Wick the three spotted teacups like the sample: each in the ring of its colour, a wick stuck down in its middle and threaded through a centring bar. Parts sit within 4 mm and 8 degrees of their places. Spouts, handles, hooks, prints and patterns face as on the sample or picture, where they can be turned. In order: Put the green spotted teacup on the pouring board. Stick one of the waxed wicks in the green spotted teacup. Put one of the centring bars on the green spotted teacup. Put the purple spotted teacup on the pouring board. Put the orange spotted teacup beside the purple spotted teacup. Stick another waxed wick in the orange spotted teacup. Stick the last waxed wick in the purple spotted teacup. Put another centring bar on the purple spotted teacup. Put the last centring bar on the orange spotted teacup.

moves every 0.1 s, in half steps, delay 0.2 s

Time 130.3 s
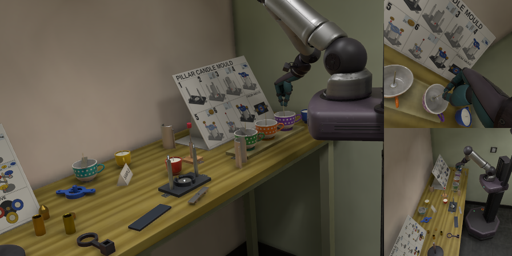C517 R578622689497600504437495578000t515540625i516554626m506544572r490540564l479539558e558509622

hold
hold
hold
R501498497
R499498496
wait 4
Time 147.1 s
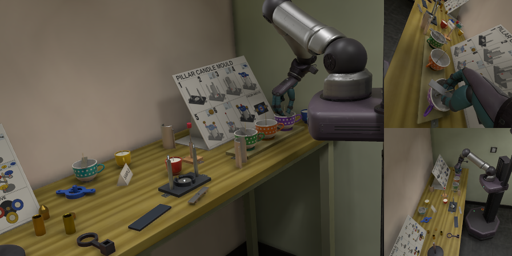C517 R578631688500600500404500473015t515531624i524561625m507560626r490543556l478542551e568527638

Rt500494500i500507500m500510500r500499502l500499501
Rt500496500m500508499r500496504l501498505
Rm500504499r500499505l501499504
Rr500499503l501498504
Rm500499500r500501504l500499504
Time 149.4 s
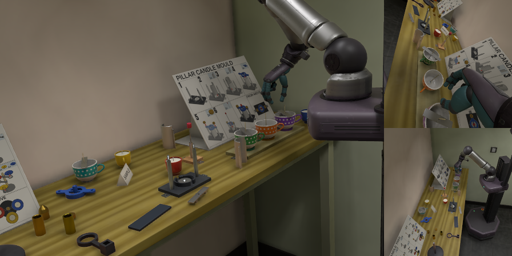C517 R567614673500600501402500482029t515524624i524569625m507569625r490540566l478539559e559510623

R413498373500520500500e475440391
R416498373497520499500e485444389
R416498373497520499500e494446388
R416498373498520501500e502448390
R416498373500520500500e510450390
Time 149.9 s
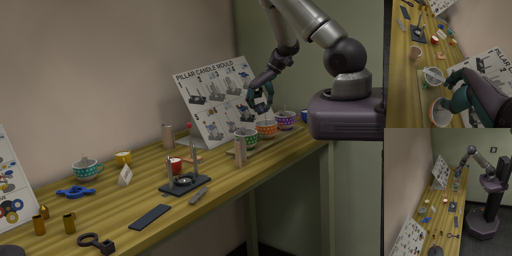C517 R549613649501600500400501496029t515524624i524569625m507569625r490540566l478539559e553498602

R418500372500520500500e518454391
R418500372500520500500e526458395
R418500372500520500500e531464399
R421498373500520500500
R422498371500520500500
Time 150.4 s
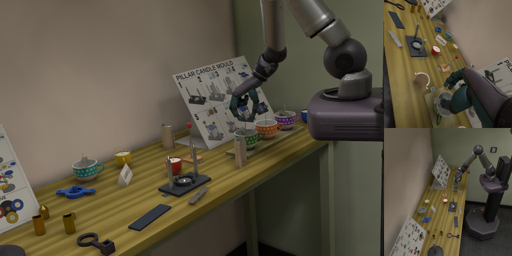C517 R532613625500600500400500509029t515524624i524569625m507569625r490540566l478539559e554489581

R422500371500520500500
R422502371498520501500
R424504370498520501500
R425508372500520500500
R427512371500520500500
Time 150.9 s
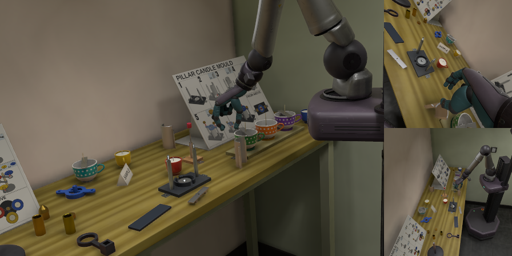C517 R516613601501600500403501523029t515524624i524569625m507569625r490540566l478539559e560484563

R427518371500520500500e489538360
R427526371498520501500e487556342
R426534374498520501500e488572336
R431546380501520502500e491586344
R436560391501518502500e489594360
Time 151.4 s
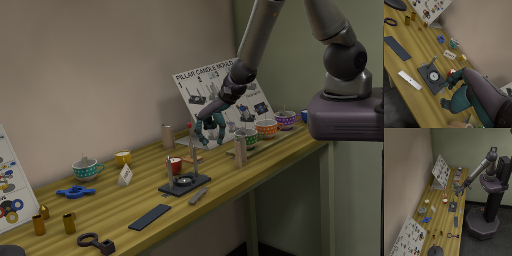C517 R501617576501600500407501536029t515524624i524569625m507569625r490540566l478539559e559488540

R449568411501516502500e485598382
R463570435e483592403
R479562459499508503500e484580426
R490548478e487564446
R498536489e491548462
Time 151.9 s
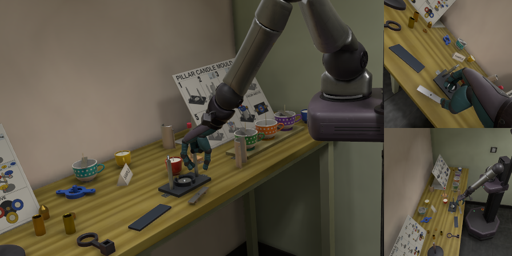C517 R490629558501600500411501545029t515524624i524569625m507569625r490540566l478539559e556505515

R499524496500500500500e495536475
R502516499e498526482
R500510500e500522483
hold
R501502502
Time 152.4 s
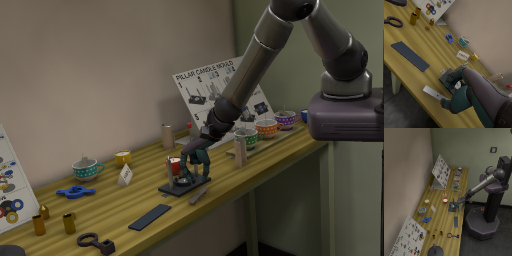C517 R488635556501600500411500546029t515524624i524569625m507569625r490540566l478539559e554515507

hold
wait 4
R504498502
R503498505
hold
hold
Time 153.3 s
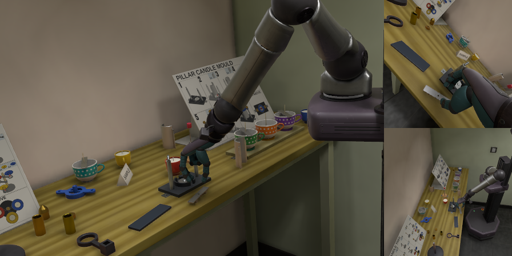C517 R488636556501600500411500546029t515524624i524569625m507569625r490540566l478539559e554517505

hold
hold
R504506502
R504516502
R504534502500498500500e495554467
R502548503e492572460
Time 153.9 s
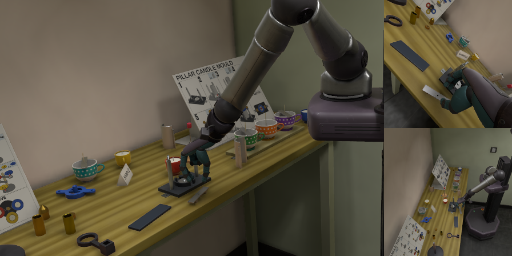C517 R488636556501600500411500546029t515524624i524569625m507569625r490540566l478539559e553517505

R502552503e491576462
R502548503e491568472
R504536502e497554478
R504526502e499542481
R503516501e503532483
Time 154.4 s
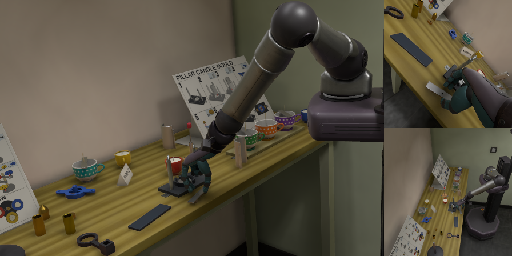C517 R488645556501600500411501546029t515524624i524569625m507569625r490540566l478539559e552528499

R503510501e505524487
hold
hold
hold
hold
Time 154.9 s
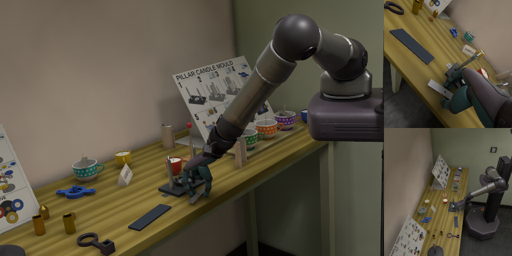C517 R489648556501600500411501546029t515524624i524569625m507569625r490540566l478539559e552535496

Rt500505500i500495500m500495500
hold
Ri500494500m500495500
Rt500504500i500494500m500495500
Ri500494500m500495500
Rt500499500i500494500m500495500
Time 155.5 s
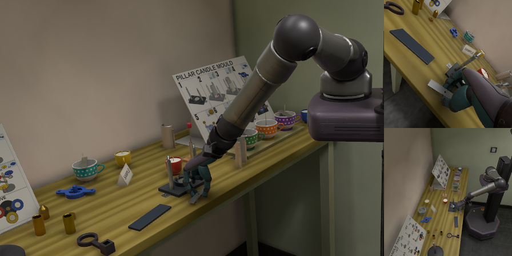C517 R489648556501600500411501546019t515529624i524563626m507563625r490540566l478539559e552535496

Rt501503499i499498499m500499499
Rt501510497i499497498m499498498r500500498l501500499
Rt502517496i499496498m499496498r500500497l501500497
Rt501513496r500500497
Rt501509498m500496499r500500497l501500497
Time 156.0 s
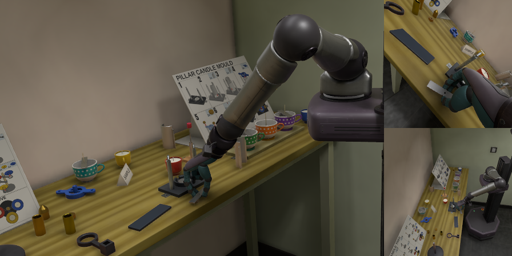C517 R489648556501600500411501546015t515530624i524560625m506561625r490540565l479539559e552535496

Rt501508498m500496498r500500497
Rr500500497l500500498
Rr500500497l500500498
hold
Rr500501497l500501498
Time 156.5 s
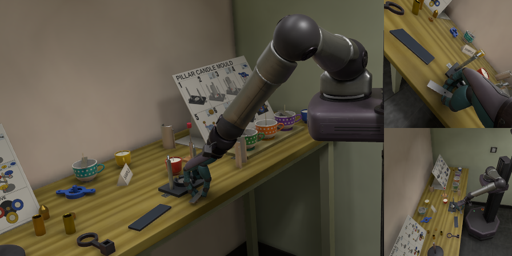C517 R489648556501600500411501546014t515531624i524560626m506561625r490540560l479540554e552535496

hold
R501496502
R501486502r499501499l500501499
R501472502
R502446503
R507420507500498500500r500502499
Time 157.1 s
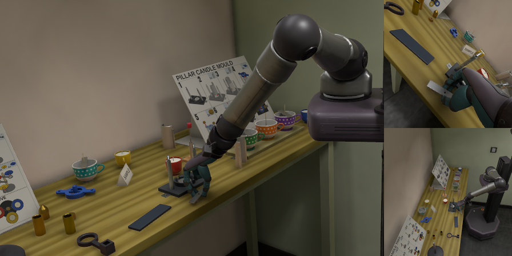C517 R489648556501600500411501546014t515531624i524560626m506561625r490541557l478541552e552534496

R515392522500494500500
R525376536500490500500e533366567
R538376559500484500500e533372574
R549386580500482500500e530390576
R562406598500480500500e518418570
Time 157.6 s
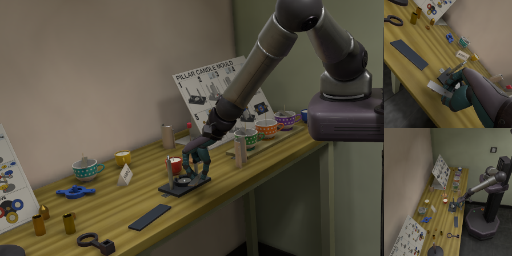C517 R490632559501600500410500543014t515531624i524560626m506561625r490543556l478541551e556517503

R571426611500480500500e502440567
R576446620498480501500
R581462626498480501500
R582476631500480500500t500510497
R583486632500480500500i499494498m500495498
